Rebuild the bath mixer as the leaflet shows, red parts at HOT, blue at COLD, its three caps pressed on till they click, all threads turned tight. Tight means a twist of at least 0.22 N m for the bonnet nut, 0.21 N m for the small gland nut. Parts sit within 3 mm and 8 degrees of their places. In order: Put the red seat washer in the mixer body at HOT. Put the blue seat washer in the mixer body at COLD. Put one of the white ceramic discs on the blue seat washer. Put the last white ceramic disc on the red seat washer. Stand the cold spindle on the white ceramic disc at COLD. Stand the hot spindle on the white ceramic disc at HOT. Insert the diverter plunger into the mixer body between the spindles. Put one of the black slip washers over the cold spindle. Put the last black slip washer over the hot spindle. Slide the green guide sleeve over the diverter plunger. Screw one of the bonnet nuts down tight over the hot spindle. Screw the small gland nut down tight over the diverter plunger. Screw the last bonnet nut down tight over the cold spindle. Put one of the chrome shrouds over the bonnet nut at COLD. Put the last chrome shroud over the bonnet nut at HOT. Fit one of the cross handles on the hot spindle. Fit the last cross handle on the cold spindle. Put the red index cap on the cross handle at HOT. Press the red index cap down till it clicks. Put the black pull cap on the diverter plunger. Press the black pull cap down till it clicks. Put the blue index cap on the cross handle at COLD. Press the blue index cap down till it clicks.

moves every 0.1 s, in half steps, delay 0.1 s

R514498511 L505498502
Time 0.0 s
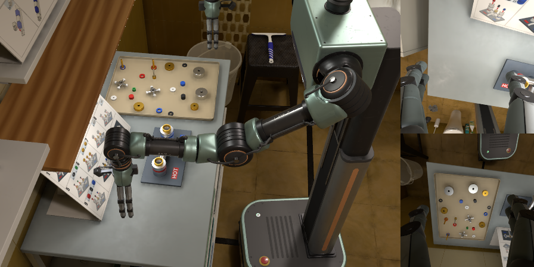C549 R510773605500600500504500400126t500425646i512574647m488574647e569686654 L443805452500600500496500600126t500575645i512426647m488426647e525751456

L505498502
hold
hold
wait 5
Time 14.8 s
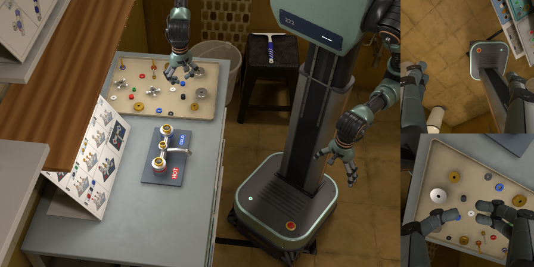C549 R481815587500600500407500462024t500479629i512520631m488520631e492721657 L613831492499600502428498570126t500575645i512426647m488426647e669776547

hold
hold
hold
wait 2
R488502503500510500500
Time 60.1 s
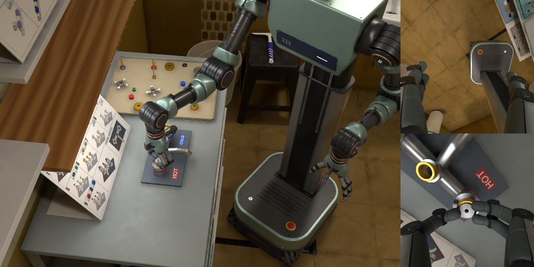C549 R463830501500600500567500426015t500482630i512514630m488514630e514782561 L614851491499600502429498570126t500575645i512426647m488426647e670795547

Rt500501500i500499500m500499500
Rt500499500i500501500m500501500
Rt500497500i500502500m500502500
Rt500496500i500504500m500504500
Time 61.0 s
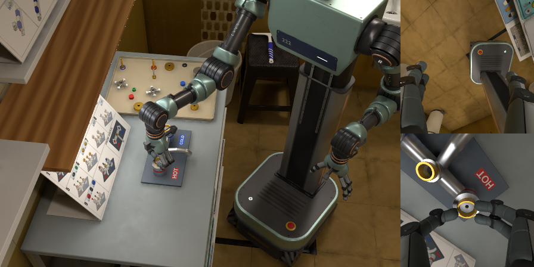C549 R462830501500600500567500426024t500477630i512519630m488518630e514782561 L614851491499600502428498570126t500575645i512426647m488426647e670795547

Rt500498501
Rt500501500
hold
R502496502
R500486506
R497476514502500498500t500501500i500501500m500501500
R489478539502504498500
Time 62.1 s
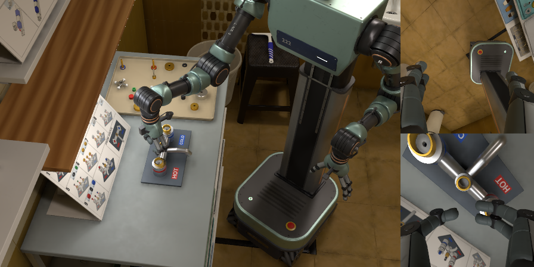C549 R457825516500600500563500422024t500478630i512520630m488519630e510786570 L614851491499600502429498570126t500575645i512426647m488426647e670795547

R468498601500514500500
R468498601500514500500
R466498603500514500500
R466498603500514500500t500501499
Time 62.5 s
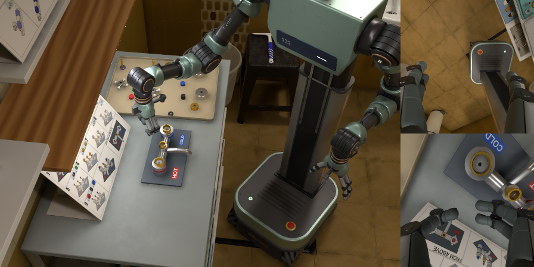C549 R450825538500600500554500416024t500478630i512520630m488519630e504789591 L613851491499600502428498570126t500575645i512426647m488426647e670795547

R466500605500514500500
R468500603500514500500t500501500
R468500603500514498500
R468500601500514500500
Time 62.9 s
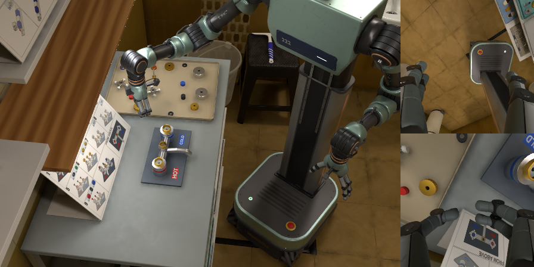C549 R441826563501600500544500410023t500479630i512520630m488519630e495782619 L613851492499600502428498570126t500575645i512426647m488426647e670795547

R468500601500514500500
R468500599500514500500
R466502603500514500500
R468502603500514500500
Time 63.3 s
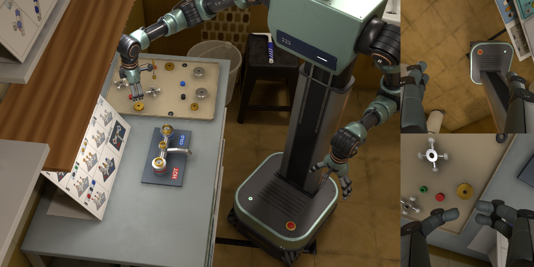C549 R434826583500600500535500406023t500479630i512520630m488519630e492771635 L613851492499600502429498570126t500575645i512426647m488426647e670796547

R470502601500514500500
R468502601500514500500
R468502603500514500500
R468502601500514500500
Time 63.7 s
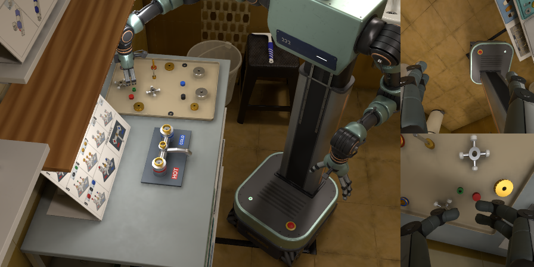C549 R426828608501600500524499403023t500479630i512520630m488519630e489749651 L613851492499600502429498570126t500575645i512426647m488426647e669796547

R468502599502514502500
R468504599502514502500
R470506599500512500500
R473506588500512500500
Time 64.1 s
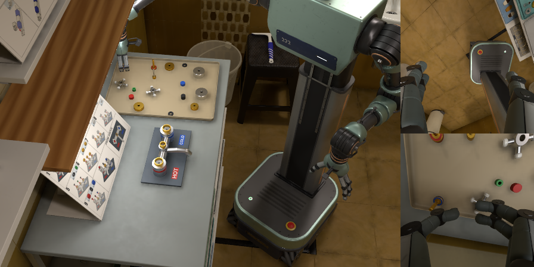C549 R419829627500600500515500401023t500479630i512520630m488519630e488741653 L613851492499600502428498570126t500575645i512426647m488426647e670796547

R478508574500514500500
R486508551502512500500
R492508531502510502500
R497504514
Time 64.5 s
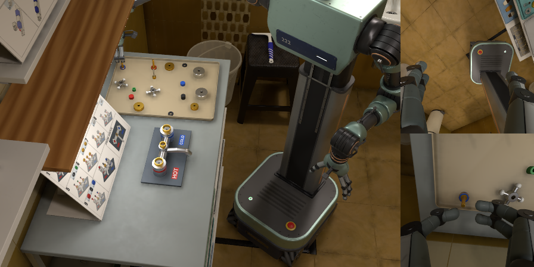C549 R415831641501600500506499400023t500479630i512520630m488519630e489746651 L613850492499600502428498570126t500575645i512426647m488426647e670796547

hold
R504498500500500500500
hold
hold
R502508500
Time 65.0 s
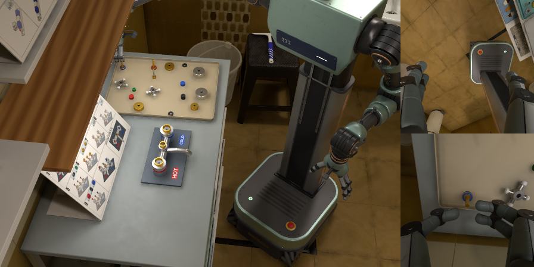C549 R414832642500600500504500400023t500479630i512520630m488519630e489748651 L613851492499600502429498570126t500575645i512426647m488426647e670796547

R502520500
R502530500
R504536500
R504538500
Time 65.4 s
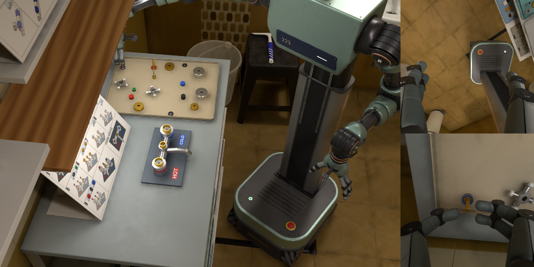C549 R414838642501600500504500400023t500479630i512520630m488519630e489754648 L613851492499600502429498570126t500575645i512426647m488426647e670796547

R502536500
R502530500
R502522500
R502514500
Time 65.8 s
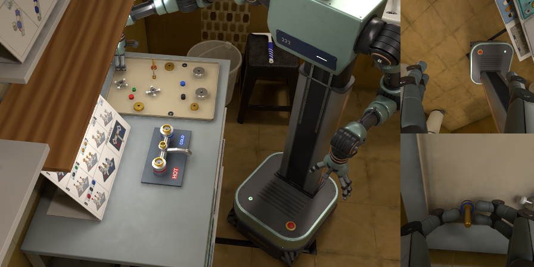C549 R414845642501600500504500400023t500479630i512520630m488519630e489759643 L613851492499600502428498570126t500575645i512426647m488426647e670796547

R504508500
hold
R502498500
hold
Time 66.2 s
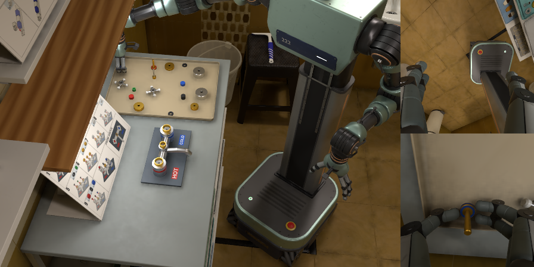C549 R414847642500600500504500400023t500479630i512520630m488519630e489761642 L613851492499600502429498570126t500575645i512426647m488426647e670796547

hold
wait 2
R504496500
hold
R504496500
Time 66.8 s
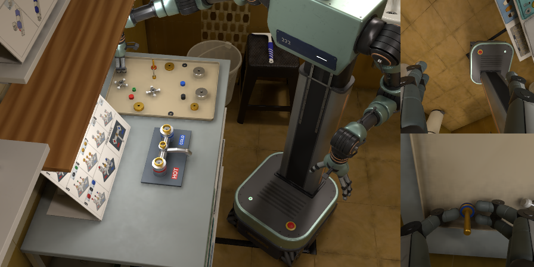C549 R414847642500600500504500400023t500479630i512520630m488519630e489761642 L613851492499600502428498570126t500575645i512426647m488426647e670796547

hold
hold
Rt500504500i500496500m500496500
Rt500505500i500495500m500495500
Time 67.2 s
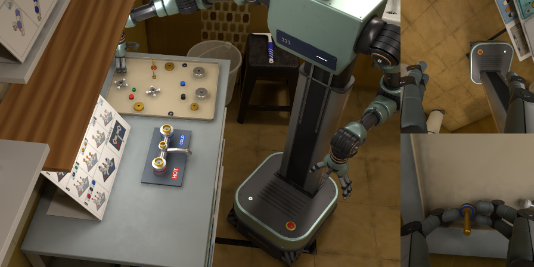C549 R415847642500600500504500400023t500480630i512520630m488519630e489761642 L613851492499600502428498570126t500575645i512426647m488426647e670796547

Rm500495500
Rt500498500i500495500m500499500
Ri500495500m500500499
Rt500500499i500500499m500499499
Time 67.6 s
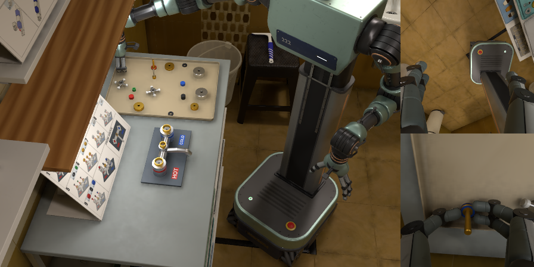C549 R415847642500600500504500400017t500482630i512514631m488516631e489761642 L613851492499600502429498570126t500575645i512426647m488426647e670796547

Rt500503498i500500499m500497499
hold
Rt500503499i500499500
hold
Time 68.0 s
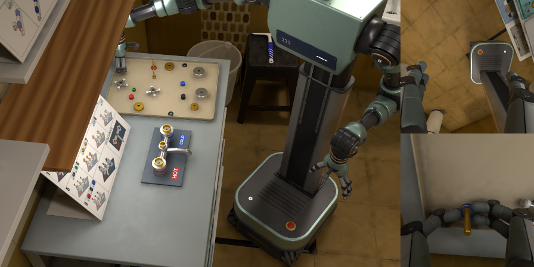C549 R415847642500600500504500400016t500482629i512514630m488516631e489761642 L613851492499600502428498570126t500575645i512426647m488426647e670796547

Rt500503499m500496499
Rt500504498i500498499m500496498
hold
R502496500t500505498i500497499m500495498
R502488500
R504480498
R509470485
R518462469
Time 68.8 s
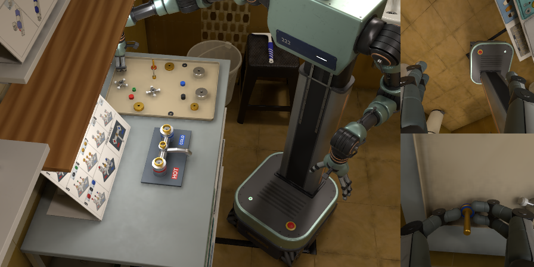C549 R415844641500600500504500400016t500482630i512514630m488516631e490758646 L613851492499600502428498570126t500575645i512426647m488426647e670796547

R532462443500494500500
R544470420500490500500
R549474410500484500500i500497498
R549476410498482498500t500506497m500494497
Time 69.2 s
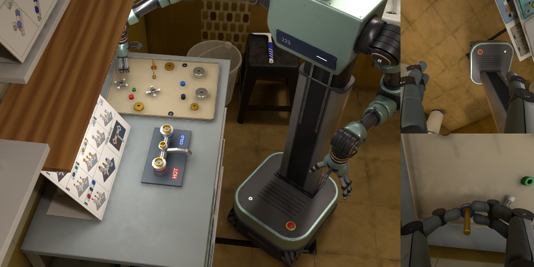C549 R422838628500600501509501400016t500482630i512514630m488516631e491748653 L613851492499600502429498570126t500575645i512426647m488426647e670796547

R549478408498480498500i500496498
R547480412500480500500
R549480410500480500500t500505497i500497498m500495497
R547480410498480500500t500504498i500498499m500495498
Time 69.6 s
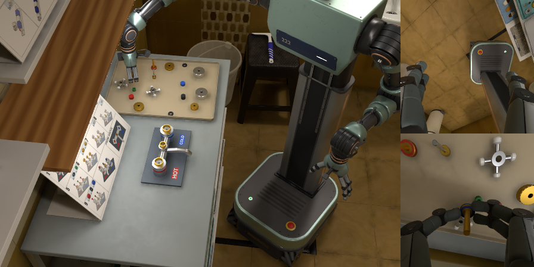C549 R431834610500600501522501403016t500482630i512514630m488516631e490746654 L613851492499600502428498570126t500575645i512426647m488426647e669796547

R547482408498480500500
R547484410500480498500
R547484410500480498500
R547484410500480500500
